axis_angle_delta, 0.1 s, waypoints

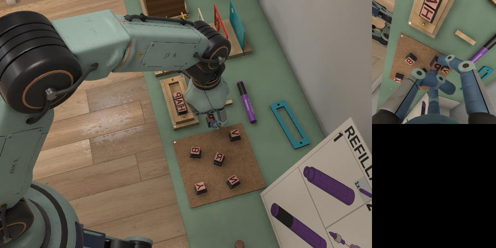R 335 301 75, 0 0 -100, 94 33 0, 26, tips 0 28 102, 16 8 147, -16 8 147. Base. Camera 403 -239 963, -11 50 -86, 99 11 -7

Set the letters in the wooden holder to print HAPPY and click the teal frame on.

position: -2.4 2.5 0.0; rotation: 0.00 0.00 -1.00 22.0; gripper: 1.2; thumb: 0.0 0.0 0.0; index: -0.9 -0.1 -0.4; middle: 0.9 -0.1 -0.4
base: 0.0 0.0 0.0
